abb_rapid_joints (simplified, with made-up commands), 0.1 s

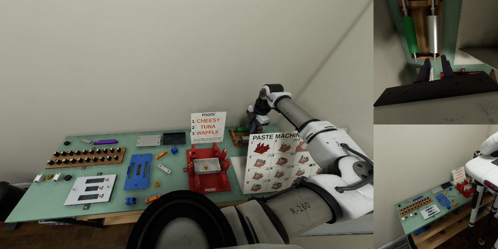R joints 85 97 -94 86 -82 86 79, 667 -386 147, 0 0 -100, -98 -19 0, 27. Torso joints 663. Base. Camera 250 -6 654, 68 -5 -73, -8 -100 0
MoveAbsJ [84.9,97.4,-94.0,85.6,-82.1,86.5,79.0], v10, fine, tool0;
g_MoveTo 26.8;
Set_torso [663.3];
Set_base [0.0,0.0,0.0];

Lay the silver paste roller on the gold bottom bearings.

MoveAbsJ [83.2,95.6,-96.3,77.6,-83.4,85.0,83.2], v400, fine, tool0;
Set_base [-0.2,0.1,0.0];
